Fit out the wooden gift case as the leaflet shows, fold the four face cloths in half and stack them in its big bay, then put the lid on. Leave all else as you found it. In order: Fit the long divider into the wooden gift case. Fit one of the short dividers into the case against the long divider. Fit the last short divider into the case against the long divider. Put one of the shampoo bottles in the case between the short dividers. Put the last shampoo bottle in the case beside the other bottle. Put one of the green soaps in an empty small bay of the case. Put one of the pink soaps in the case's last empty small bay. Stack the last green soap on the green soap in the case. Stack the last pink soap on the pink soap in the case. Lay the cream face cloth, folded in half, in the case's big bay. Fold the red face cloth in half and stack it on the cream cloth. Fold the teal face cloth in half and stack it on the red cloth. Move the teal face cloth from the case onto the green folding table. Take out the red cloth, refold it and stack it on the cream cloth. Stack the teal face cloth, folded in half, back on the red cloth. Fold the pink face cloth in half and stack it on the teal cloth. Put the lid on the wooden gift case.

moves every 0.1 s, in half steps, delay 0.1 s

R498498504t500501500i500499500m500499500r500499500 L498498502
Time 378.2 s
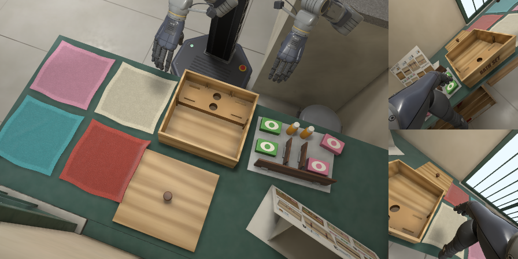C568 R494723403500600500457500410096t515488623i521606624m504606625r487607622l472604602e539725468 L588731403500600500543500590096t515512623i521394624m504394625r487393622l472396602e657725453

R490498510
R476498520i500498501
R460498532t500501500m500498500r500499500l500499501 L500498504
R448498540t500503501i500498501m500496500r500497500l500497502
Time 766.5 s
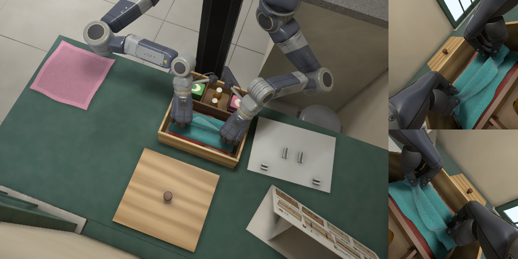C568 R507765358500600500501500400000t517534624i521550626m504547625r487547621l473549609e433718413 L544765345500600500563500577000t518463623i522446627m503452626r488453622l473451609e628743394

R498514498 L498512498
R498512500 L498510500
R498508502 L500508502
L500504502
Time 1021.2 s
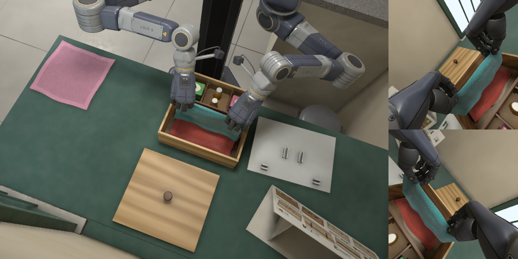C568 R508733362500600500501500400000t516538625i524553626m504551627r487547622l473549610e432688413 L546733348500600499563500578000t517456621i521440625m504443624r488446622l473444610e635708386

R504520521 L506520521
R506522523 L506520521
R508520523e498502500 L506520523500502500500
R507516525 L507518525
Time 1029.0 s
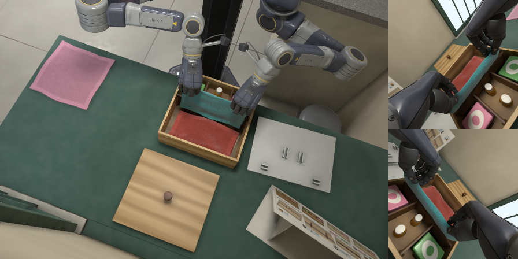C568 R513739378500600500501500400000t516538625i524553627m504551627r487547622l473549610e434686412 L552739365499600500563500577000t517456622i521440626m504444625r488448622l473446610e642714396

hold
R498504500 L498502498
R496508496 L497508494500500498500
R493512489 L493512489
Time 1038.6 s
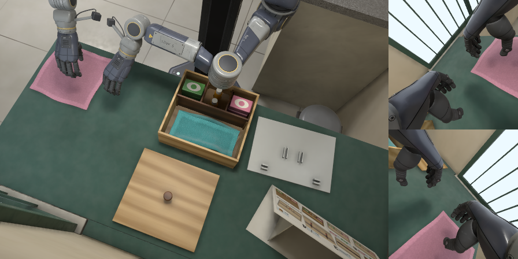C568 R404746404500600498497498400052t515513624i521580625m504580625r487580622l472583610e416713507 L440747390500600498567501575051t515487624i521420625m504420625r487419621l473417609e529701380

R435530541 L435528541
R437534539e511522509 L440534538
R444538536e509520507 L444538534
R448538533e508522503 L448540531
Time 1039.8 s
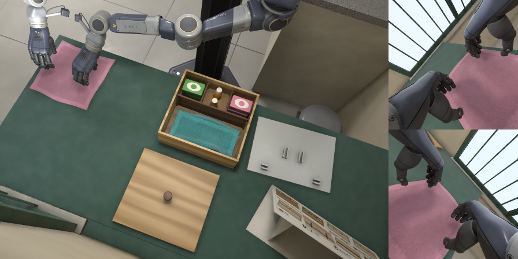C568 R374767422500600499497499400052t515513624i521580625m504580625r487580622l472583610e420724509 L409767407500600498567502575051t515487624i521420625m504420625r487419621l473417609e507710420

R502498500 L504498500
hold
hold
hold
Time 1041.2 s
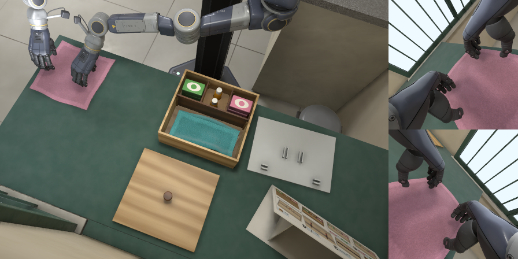C568 R374769422500600499497499400052t515513624i521580625m504580625r487580622l472583610e420726508 L409770407499600498567502575051t515487624i521420625m504420625r487419621l473417609e506711423

R501518494 L507516495
R500514496e499504494 L508514499
R500510496e498500496 L508510499
hold
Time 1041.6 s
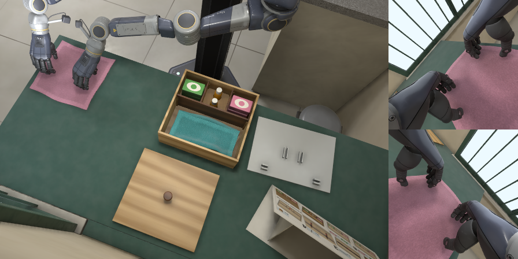C568 R373773420499600499497499400052t515513624i521580625m504580625r487580622l472583610e420727507 L409774406499600498567502575051t515487624i521420625m504420625r487419621l473417609e507713423

R502500500
hold
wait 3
R502502500 L506504503
R502510500 L506512503
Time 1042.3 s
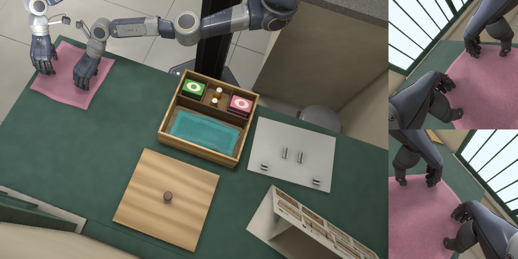C568 R373774420499600499497499400052t515513624i521580625m504580625r487580622l472583610e420728506 L409774406499600498567502575051t515487624i521420625m504420625r487419621l473417609e507713423

L506514503
L506510501
R502498502 L508508501
R502500502 L508508501
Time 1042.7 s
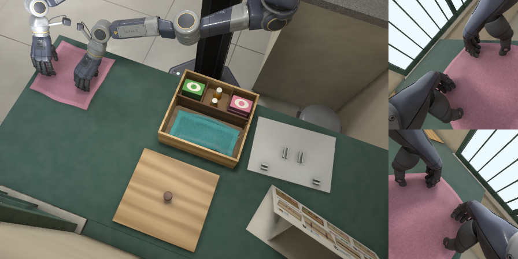C568 R373775420499600499497499400052t515513624i521580625m504580625r487580622l472583610e420728506 L409777406499600498567502575052t515487624i521420625m504420625r487419621l473417609e507714424

R502502500 Lm500499500
hold
Li499499500
hold
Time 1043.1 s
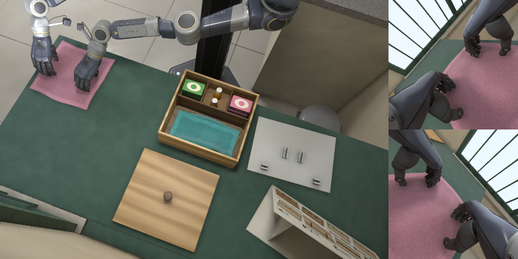C568 R373776420499600499497499400052t515513624i521580625m504580625r487580622l472583610e420729506 L409777406499600498567502575052t515487624i521420625m504420625r487419621l473417609e507714424

hold
R502502500
R502506502 Li500500501m500499501
hold
Rt501501501
hold
Rt501504500i500496500m500496500r500496500l500497500 Lt500496500i500505500m500504500r500504500l499503500
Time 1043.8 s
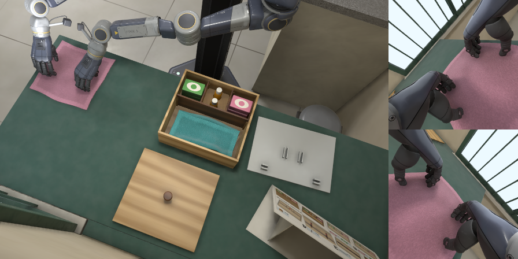C568 R373776420499600499497499400052t515513625i521580625m504580625r487580622l472583610e420729506 L409777406499600498567502574051t515486624i521420626m504420626r487419621l473417609e507714424

R502504500t500505500i500495500r500495500l500496500 Lt500495500i500506499m500505500r500505500l499504500
Rm500496500r500495500 Lm500506500r500505500
R502504500498500500500i500495500m500496500r500495500l500496500 Li500507500m500506500r500505500l500504500
Rt501505500i500495500m500496500r500495500l500496500 Lt500495500i500505500m500506500r500505500l500504500
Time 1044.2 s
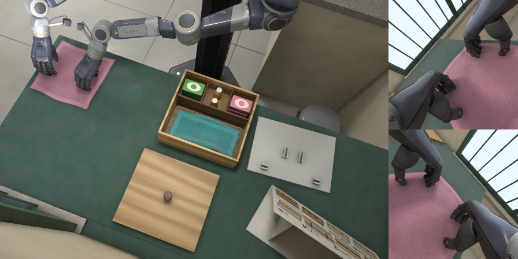C568 R373776420499600499497499400047t514514625i521576625m504576625r487575622l472578610e420729506 L409777406499600498567502574046t515486624i521425625m504424626r487425622l472421609e507714424

Ri500495500m500496500r500495500 Li500505500m500506500r500505500l500504500
R502504500t501501500i500495500m500496500r500495500l500496500 Lt500499500i500507500m500506500r500505500l500504500
Ri500495500m500496500r500495500l500496500 Lm500506500r500505500l500505500
Ri500495500m500496500r500495500l500496500 Li500506500m500507499r500505500
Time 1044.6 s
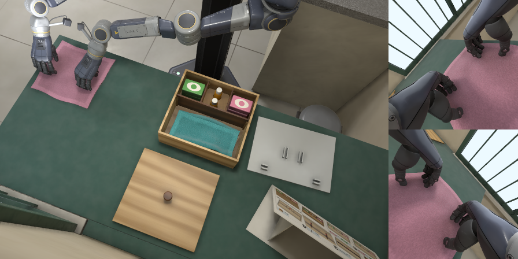C568 R373776420499600498497498400043t514513625i521571626m504572625r487568622l472573610e420729506 L409776406499600498567502574041t515486625i521431626m504429626r487432622l472427609e507714424

Ri500494500m500496500r500495500l500495500 Lt500499500i500508499m500507499r500505500l500505500
Ri500494500m500496501r500494500l500495500 Li500508499m500507499r500505500l500505500
Ri500493499m500495500r500494500l500495500 Li500507500m500506500r500505500l500505500
Ri499492499m500495500r500494500l500494500 Li500506500m500505500r500505500l500506500
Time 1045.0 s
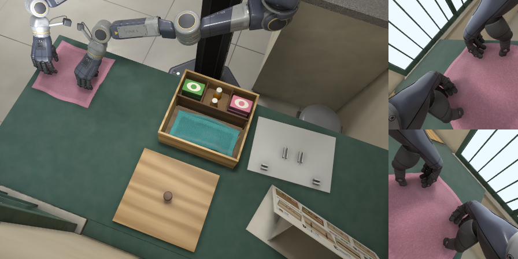C568 R373776420499600498497498400039t514513625i522567626m504568626r487561622l472567610e420729506 L409777406499600498567502575034t515486625i521438626m504436625r487438622l472433609e507714424

Rm500494500r500494500l500494500 Li500507500m500505500r500505500l500506500
Ri500494500m500495500r500494500l500494500 Li500509499m500506500r500505500l500506500
Ri500494500m500494500r500494500l500494500 Li500509499m500506500r500505500l500506500
Ri500494500m500494500r500494500l500494500 Li500504499m500506500r500505500l500506500
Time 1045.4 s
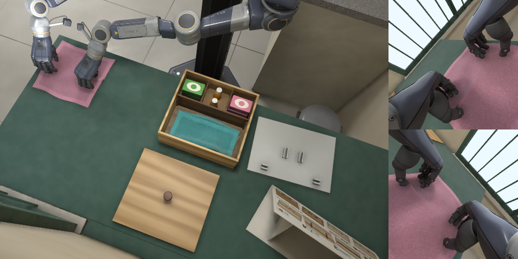C568 R373776420499600498497498400034t514513625i521561626m504562626r487554622l472560610e420729506 L409776405499600498567502575030t515487625i522443627m504442626r487444622l472440610e507714424

Ri500492499m500494499r500494500l501494500 Lm500507499r500505500l500506500
Ri500491499m500493499r500495500l501494500 Lm500507499r500505500l500506500
Ri500492499m500493499l500494500 Lm500507499r500505500l500506500
Ri499492499m500494500l500495499 Lm500506499r500505500l500505500
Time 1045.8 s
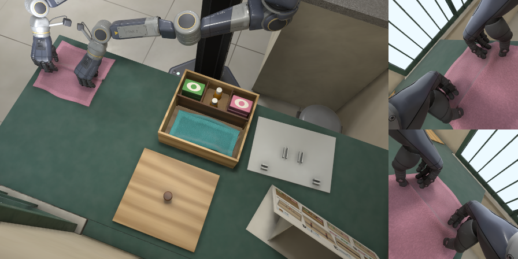C568 R373776419499600498497498400028t514513625i522556627m504555626r487548622l472552610e420729506 L409776406499600498567502574026t515487625i522443626m504447626r487450622l472448610e507714424

Ri499497499m500495500 Lt500492500i499503499m500502499r500503500
Rm500494500 Lt501481498i499508498m500504498
Rt501506500i500497499m500496500 Lt502472494i499513495m500507496
Rt501519498i499489497m500497498 Lt502468492i499517494m500509496
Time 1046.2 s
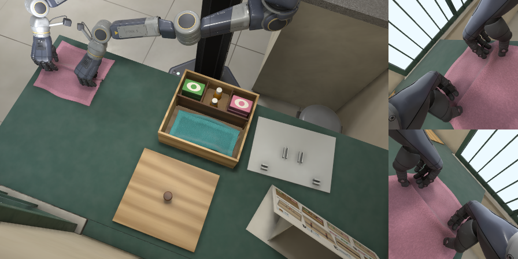C568 R373776419499600498497498400024t514514625i521555627m504550626r487547622l472549609e420729506 L409777406499600498567502574008t516473623i521450624m504450625r487453622l472451610e507714425

Rt502529494i499484494m500495496 Lt502476493i499513495m501509497
Rt503534491i498480492m501492495 Li498511496
Rt502525492m501492497 Lt501479493i497512495m501508497
L506506503502498500500t501478492i498513494
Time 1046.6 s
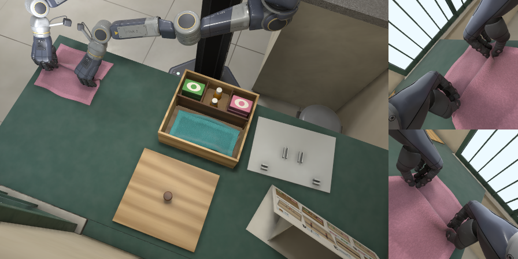C568 R373776420499600498497498400002t515529623i520546624m505547624r487547622l472549609e420729506 L409777406499600498567502574000t516468623i519453624m505453625r487453622l472451610e507714424

Li500514494
Rt503524492 Lt502477492
hold
hold
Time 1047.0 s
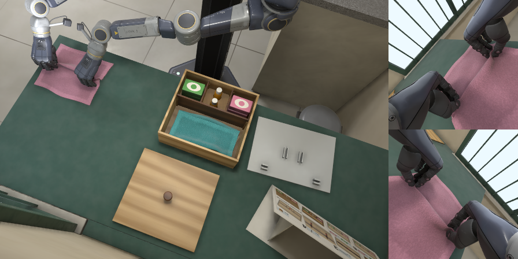C568 R373776420499600498497498400002t515530623i520546624m505547625r487547622l472549609e420729506 L409777406499600499566502575000t516468624i520454624m504454625r487453622l472451610e506714425

R502490502t503525492 L506496501
R502478502 L506484501500500498500t502476491
R500468502 L506470501
R502462502 L506460501
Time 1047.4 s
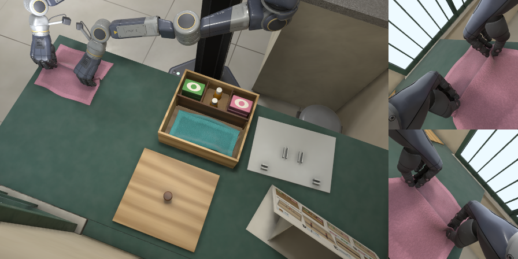C568 R373773420499600498497498400002t515530624i520547624m506547625r487547622l472549609e420728506 L409774406500600499566501575000t516468624i520454624m504454625r487453622l472451610e507713423

R506456501 L508456499
R506452501502500500500e490472501 L510452499500500498500
R506448499e490470501 L510446497
R508444497e492472501 L510442499
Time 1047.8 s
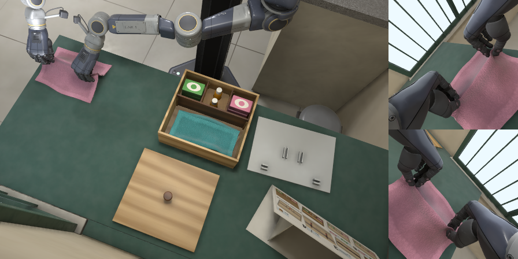C568 R374763420499600499497499400002t515530624i520547624m506547625r487547622l472549609e418722507 L410763405500600499566501575000t516468624i520454624m504454625r487453622l472451610e507708418

R513440495e492470501 L515440496
R517436494e492466501 L519438494
R521436490e492468499 L525436489
R528438485e492470497 L532438485
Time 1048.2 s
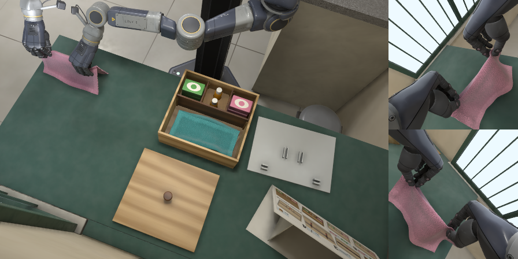C568 R377750418499600499497499400002t515530624i520547624m506547625r487547622l472549609e417715507 L413750404500600499566501575000t516468624i520454624m504454625r487453622l472451610e509703410

R538442480e492472495 L540444480
R547448477e493474493 L549448475
R553454472e493474493 L555454472
R558458468e493476491 L560458470e541480440
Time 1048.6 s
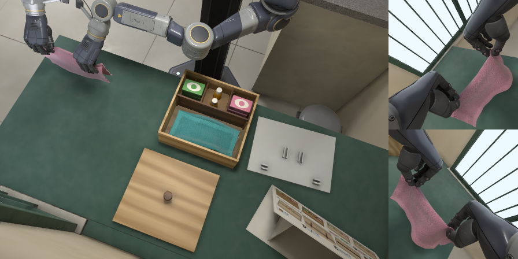C568 R386738413499600499497499400001t515530624i520547624m506547625r487547622l472549609e415709507 L422739398500600498566501575000t516468624i520454624m504454625r487453622l472451610e516698396

R560460468e493476491 L560460468
R560460468500498500500e490472483 L560460466
R560460468e490474485 L562462468
R560460468e490474483 L562462468
